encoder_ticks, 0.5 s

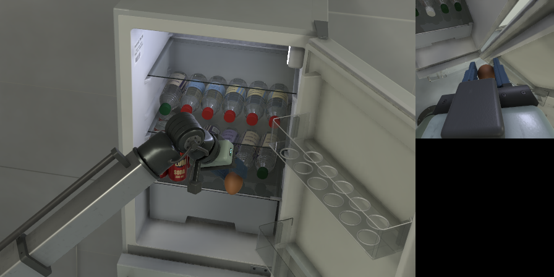R joints 13 126 242 275 10 -84 -49, 1005 -172 1430, 67 3 -74, 48 -78 40, 39. Camera 292 -1008 2223, 51 67 -54, 82 -58 5
2190,3476,242,275,2165,1089,1490,39

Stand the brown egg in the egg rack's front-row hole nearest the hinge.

2214,3539,259,291,2118,1158,1792,36
